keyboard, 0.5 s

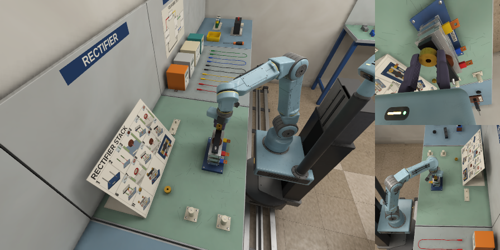R 146 648 597, 0 100 0, 86 0 -51, 29. Base. Camera 1684, -2 73 69, 100 3 0

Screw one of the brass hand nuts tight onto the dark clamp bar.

> a12 s6 e54 x29
